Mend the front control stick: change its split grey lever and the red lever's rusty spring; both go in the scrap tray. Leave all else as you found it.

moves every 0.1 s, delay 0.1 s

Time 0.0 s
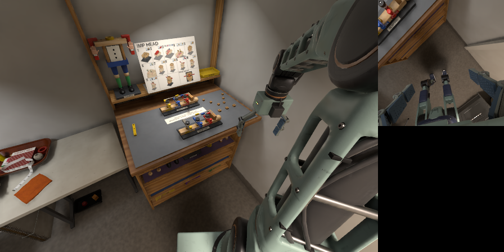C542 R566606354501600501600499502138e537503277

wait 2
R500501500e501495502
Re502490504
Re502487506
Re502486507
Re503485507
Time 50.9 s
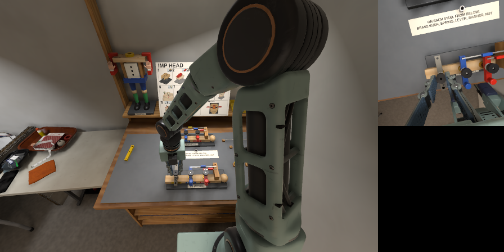C542 R480650338500600500595500532025e521511300

R501500500499442500500
R502500500499442500500
R502501500499441500500e519507512
R502501500499443500500
R502501500499442500500
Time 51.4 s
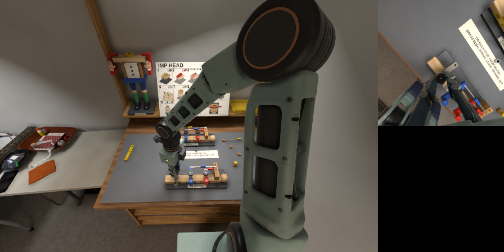C542 R480649338500600501515499599025e530513305

R502501501498442500500
R502501501498442500500
R502501501499443500500
R502501501499443500500e521514516
R502501501500442500500
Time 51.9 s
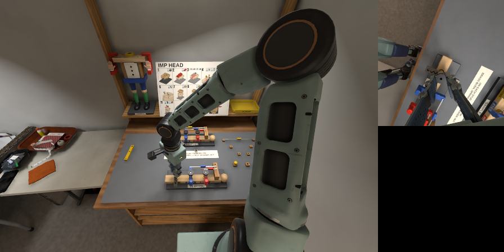C542 R480649338500600500419500559025e540519313

R502500501500446500500
R501499501500467500500
R501498501500488499500
R501498501500498499500
hold
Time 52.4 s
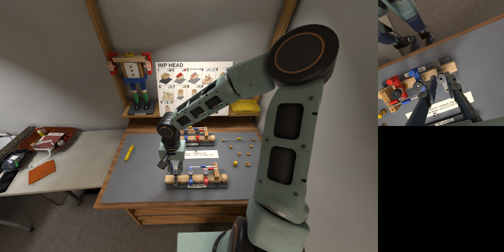C542 R481648338500600500400500509025e545523316

hold
R501492501
R502485502500505500500
R504486506500521500500e501491489
R505491511500538500500e495490490
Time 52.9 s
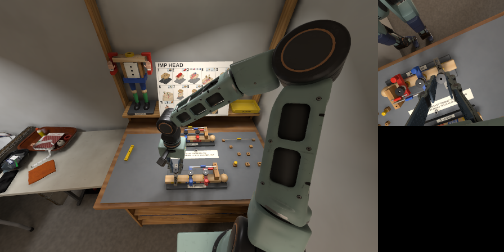C542 R481644339500600500403500523025e546520313

R507496515500547499500e490490490
R508499516500551499500e487491491
R507500517501554500500e487493493
R507501516501553500500
R508503517501553499500
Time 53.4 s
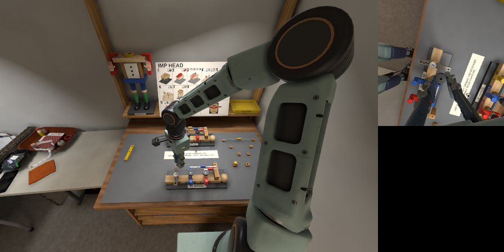C542 R485643348500600500463500593025e540516309

R508504517500553499500
R508504516501552500500
R508505516501552500500
R508506517501554500500
R508509517500553499500
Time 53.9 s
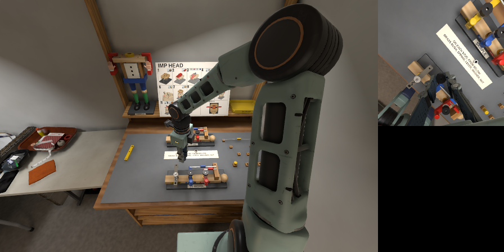C542 R490646357500600500559500581025e533516309

R507512517500553499500
R507517515501551500500
R507528513501544500500
R505537510501532500500e490519523
R503541506500519500500
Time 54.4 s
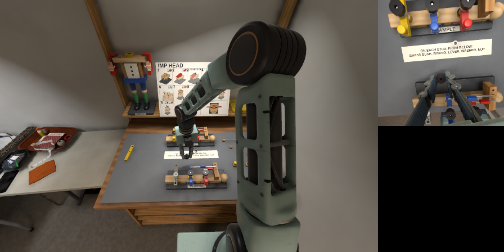C542 R494659365500600500600500509025e526522317

R501536502501506500500
R500525500
R500515499
R500506500500500500500
R500502500
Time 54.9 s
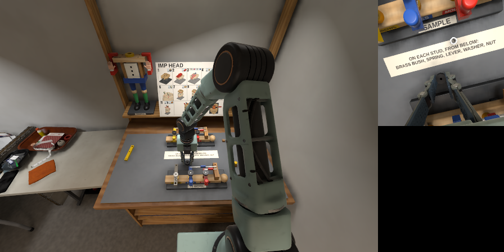C542 R494671365500600500600500503025e523529324

hold
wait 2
R500501500500500500512
hold
R500501500
hold
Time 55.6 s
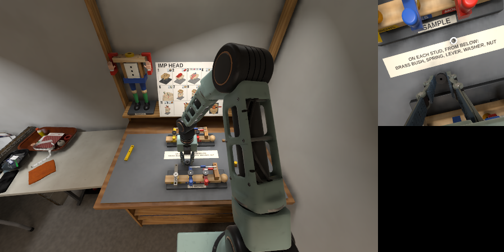C542 R494672365500600500600500503037e523529324

R500499500
R500491500
R500482500
R500469499
R498460496
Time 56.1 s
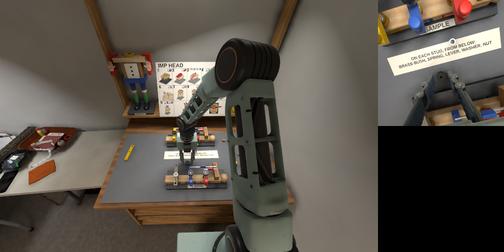C542 R494664365500600501600500503037e524524320

R494457487
R488462476499500500494
R483472466
R480481459
R480490458
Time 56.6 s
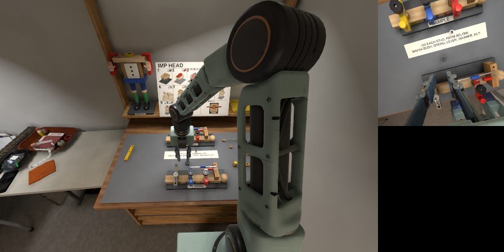C542 R487646351500600501600500503031e523512302

R482496461
R487503471
R492507484
R497507494
hold
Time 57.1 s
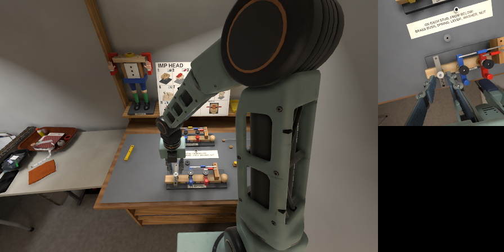C542 R481647338500600500600500503031e520509297

hold
R500500500500500500500
hold
R499501500
R499507501
R499514501
R500515501
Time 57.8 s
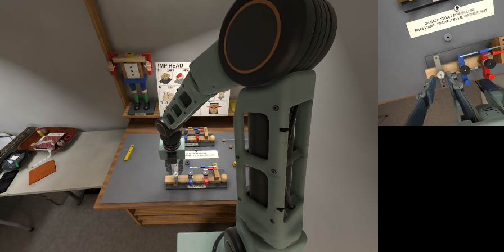C542 R480649338500600500600500503031e519511300

R500512500
hold
hold
hold
R501500500500500500469
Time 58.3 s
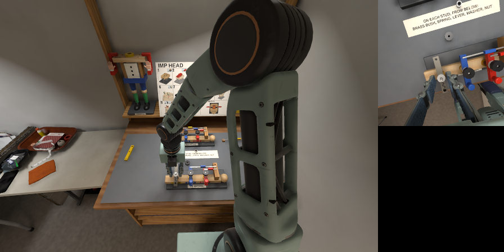C542 R480653338500600500600500503031e518512302

hold
hold
hold
hold
hold
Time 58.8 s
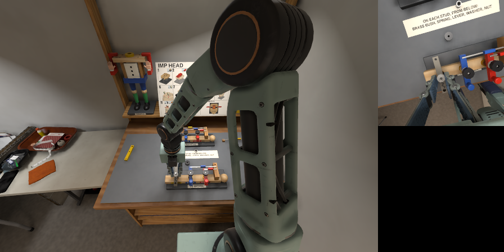C542 R481653338500600500600500503021e518512302

R499496500
R499488500
R500480500
R500476501
R496480507
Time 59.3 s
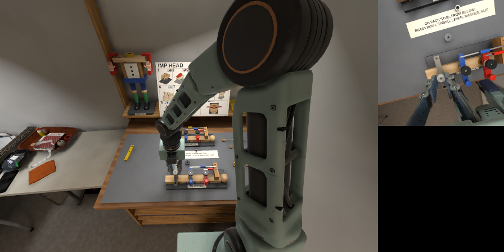C542 R480645338500600500600500503021e520509296

R490488518e502503507
R484498529e497512522
R479506538e491519532
R477516541
R479525539
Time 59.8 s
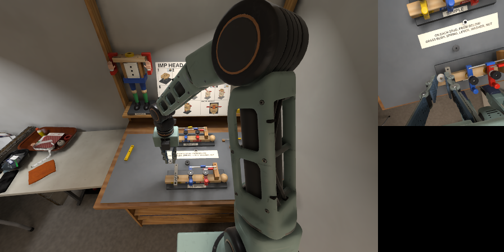C542 R471645354500600499600500503021e517516308

R484535531
R488543522
R493544512
R497540505
R499531501
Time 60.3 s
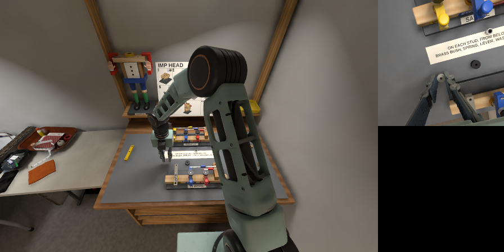C542 R466667365500600499600500503021e509532324

R500520500
R500510500
hold
hold
R501500500500500500510
hold
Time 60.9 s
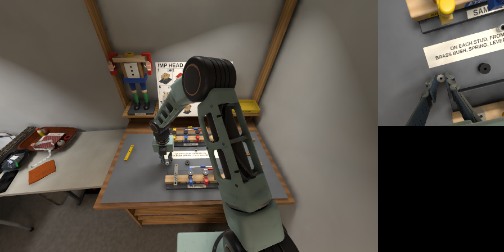C542 R466672365500600500600500503021e507535326

hold
hold
R500499500
R500492500
R500482499
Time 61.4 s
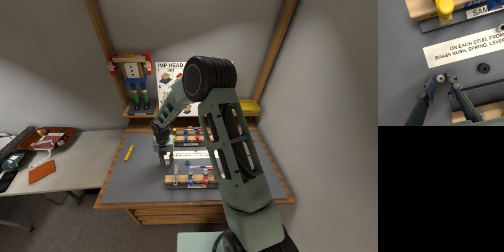C542 R466672365500600500600500503031e508534325

R500470498
R502461496
R507458487e517473477
R513462477500500500495
R518470468
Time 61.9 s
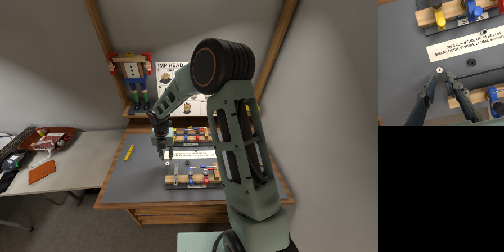C542 R468653361500600501600500503031e515521314

R521479462
R523487461499501499500
R520494465
R515501474
R508506486
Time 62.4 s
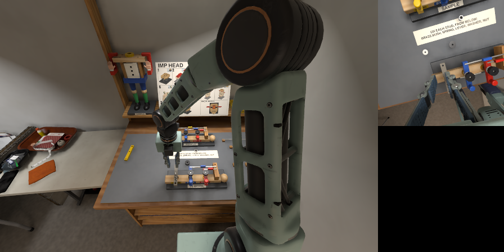C542 R479645342500600501600500502026e520510298

R503506495
R501503498
hold
hold
R500506501
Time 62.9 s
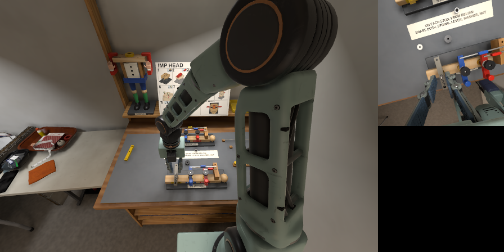C542 R480646339500600500600500502026e520510298

R500513501
R500517500
R500517500
R500514500
R500509500
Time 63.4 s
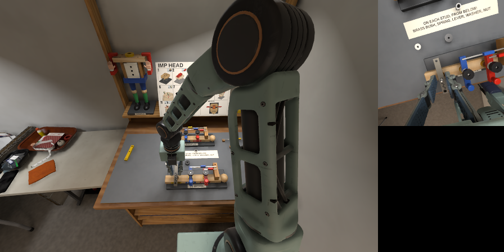C542 R480654339500600500600500502026e518513304

R500504500
hold
hold
R500500500500500500474
hold
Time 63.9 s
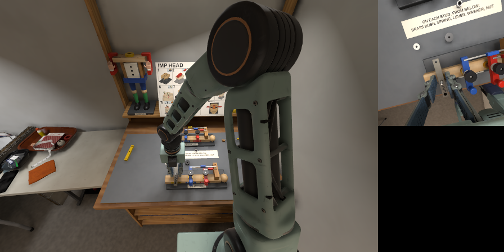C542 R480656339500600500600500502024e517514304

hold
hold
hold
hold
R500498500
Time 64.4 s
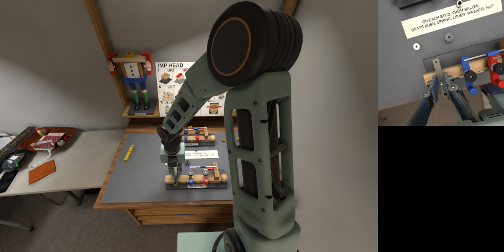C542 R480656339500600500600500502015e517514304

R500491500
R500482500
R500475500
R503471502500501500500
R515471508501505500500
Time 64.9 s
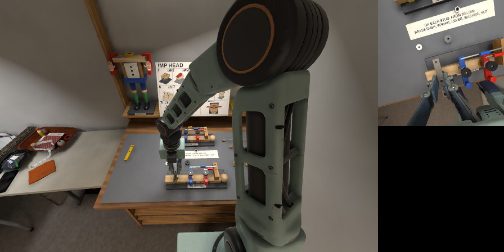C542 R481645340500600501600500502015e521509297

R528473515503508501500
R538478521504511501500
R543483524505514501500
R545488526505515501500
R546490526505514500500
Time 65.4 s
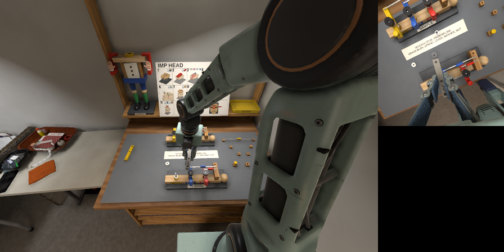C542 R501634351499600508598503480015e528505286

R547492527505514501500
R547493526505515501500
R546494526506515502500
R546495527506515502500
R547496527506514502500
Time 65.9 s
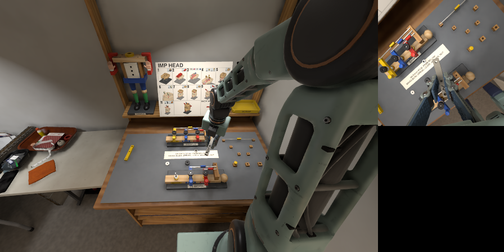C542 R527630365499598518588510454015e534505286

R548496527505514503500
R547496527505515503500e518505510
R547496528506515503500
R545496530506515504500
R544496531506515504500
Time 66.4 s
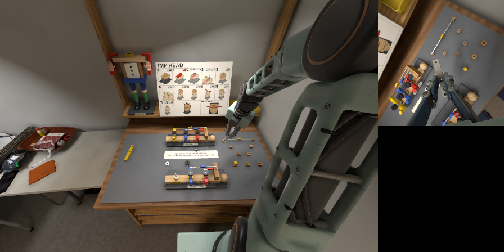C542 R553628381498596528571521433015e543508292

R543497532506515504500
R541497534506515505500
R540497536506515506500
R539498538507516506500
R536497541507516506500
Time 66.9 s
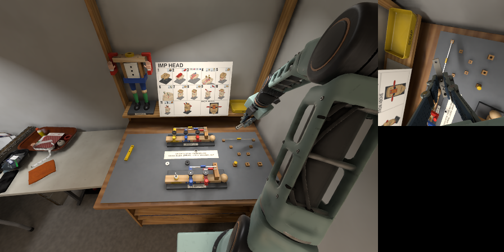C542 R576626400498592538546535418015e554515302

R531497543507516506500
R527498546507516507500
R523499549507515508500
R517499549506514507500
R510499547506513507500
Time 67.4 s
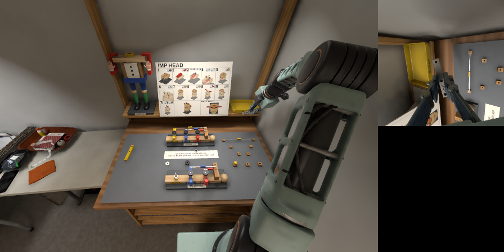C542 R591626425497588548516548414015e562529316

R503499537505510505500
R500500525503506503500
R499499513502503502500
hold
hold
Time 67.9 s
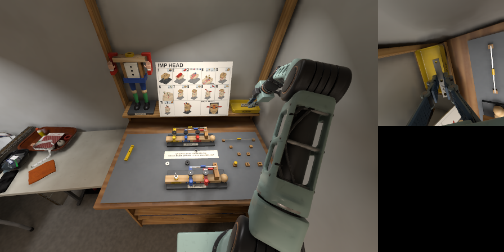C542 R592625436497585553504553415015e562536323

hold
hold
hold
R500502508499501500500
R500504516499502500500
R501509526498503499500
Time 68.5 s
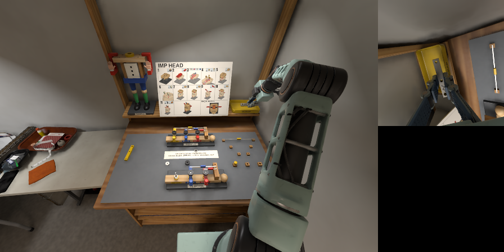C542 R592626440498585552502552415015e562540326

R502512530498503499500
R501515527
R501517522500501500500
R500517517501501500500
R500518514
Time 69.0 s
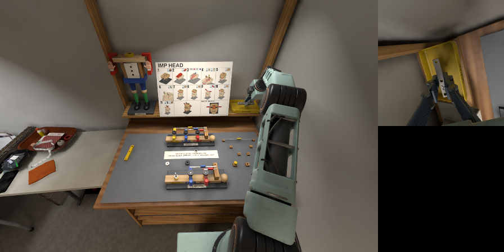C542 R592634453500587550500550413015e561559337

R500514509
R501509506500500500510
R500504503500500500507
hold
hold
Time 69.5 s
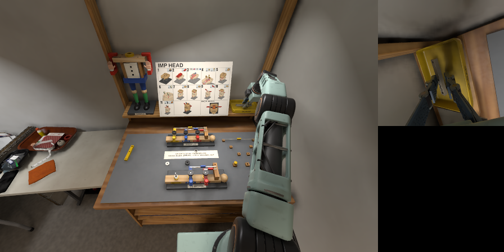C542 R592639456500587550500550413022e561566340

hold
hold
R501491495
R501482489
R500472479
R499470469499500500504
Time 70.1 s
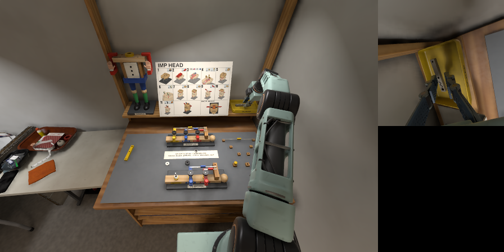C542 R592634452500587550500550413022e560555336

R498475458497499499500
R494487450496496498500e498451467
R484498450495490495500
R474502453494482492500
R463504460494476489500
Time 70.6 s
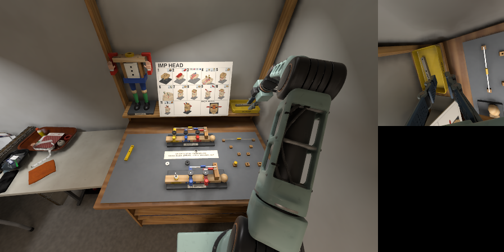C542 R587625429501589546512546412026e557529319

R457506465494471487500
R453506470494467486500
R452506475494466486500
R450506478494465486500
R449506480494464486500
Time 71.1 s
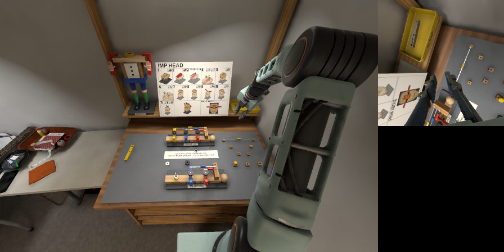C542 R563628412500593538568527432026e548519310

R447506482495463487500
R448506484495463488500
R447506485495462488500
R448507486495462488500
R447506488496462489500
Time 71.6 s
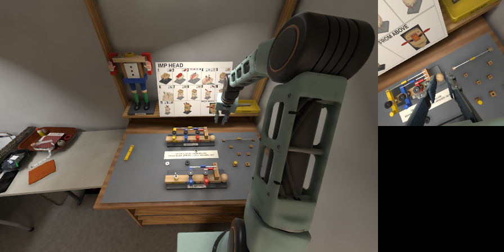C542 R534631403500596529600501494026e539516309

R447506489496462490500e492504507
R446506489495461491500e492506509
R447506490495461491500e489508512
R446506491496460492500
R445507491496460492500
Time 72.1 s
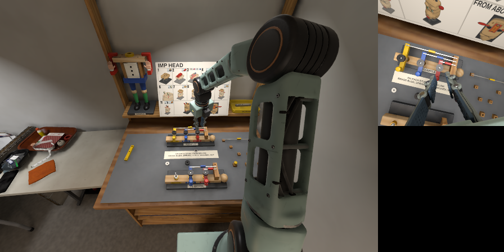C542 R505634397500598522576486564026e533519314

R447507491496461493500
R446507491496460493500
R447507492496460494500
R445508491496460495500
R446508491496460495500
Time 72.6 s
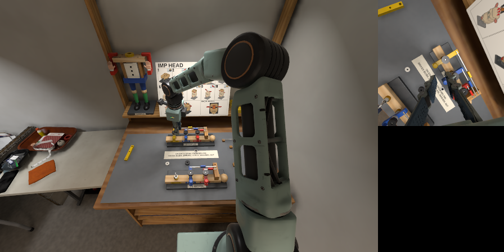C542 R475638392500599514509486599026e524528324

R446508491497459496500
R446509491497460497500
R447510491496460497500
R446512491496460497500
R447513492497461498500
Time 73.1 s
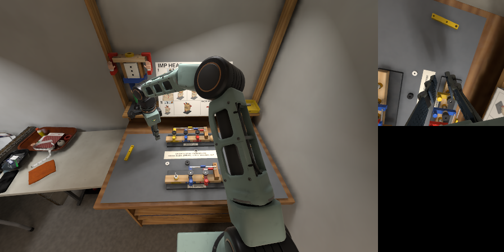C542 R446643387500600507437495577026e509544333

R448514492497461499500
R450516491497461499500
R455521492497465500500
R462524494498472501500
R477523497499483501500
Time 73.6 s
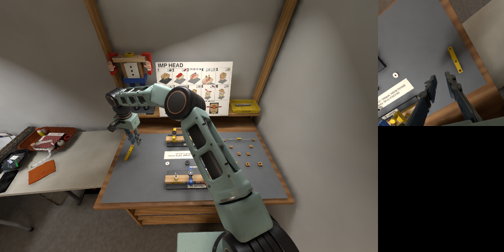C542 R419653382501600500402500519026e489565335

R491520499500493501500
R499511500
hold
R500499501500500500500
hold
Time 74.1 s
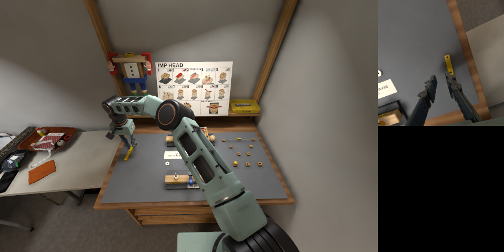C542 R415659382500600500400500508026e486569335

hold
B500501500
B500505500
B500512500
B500518500
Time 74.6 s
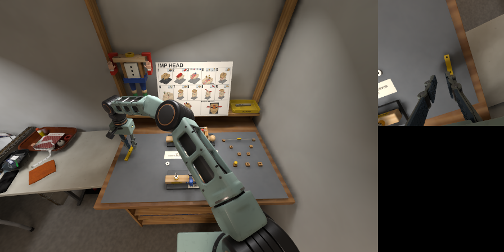C542 R415659382500600500400500508026e485569335

B500518500
B500512500
hold
hold
hold
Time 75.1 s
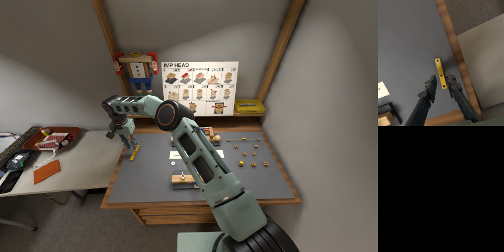C542 R415659382500600500400500508026e486569335

hold
hold
R500505500
R500509500
R500508500
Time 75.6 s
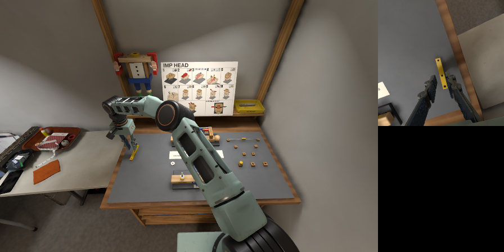C542 R415661382500600500400500508026e486570335

hold
hold
hold
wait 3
R500506501500501500500
R499513502
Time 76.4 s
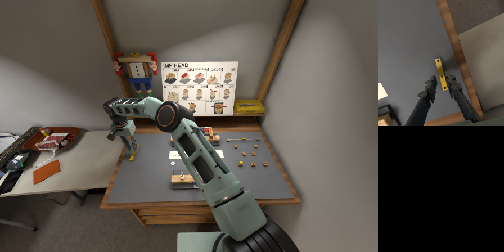C542 R415663382500600500400500509026e486571335

R499518502500501500500
R499519501
R500516501
R500509501500501500474
R500504500
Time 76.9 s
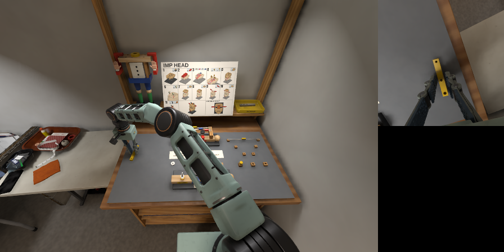C542 R415671383500600500401500510024e484577335

hold
R500500500
hold
hold
R500499500
